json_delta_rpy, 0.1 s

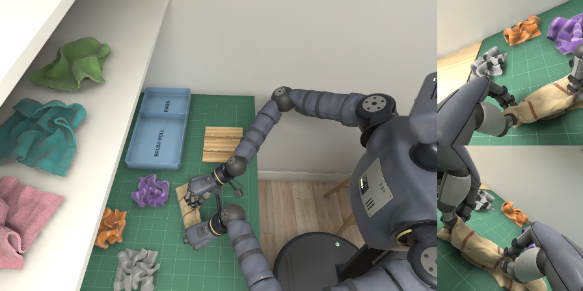R 628 -93 821, 33 21 -92, 88 28 38, 0, tips 15 35 124, 23 47 125, 6 48 125, -10 41 60, -22 40 54. L 604 26 817, 7 -16 -98, -94 -34 -1, 3, tips 16 -40 123, 23 -59 125, 7 -57 124, -10 -43 56, -22 -41 51. Base. Camera 513 447 1840, 3 -63 -78, -100 -4 0

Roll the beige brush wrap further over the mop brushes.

{"left": {"grip": 0.00}}
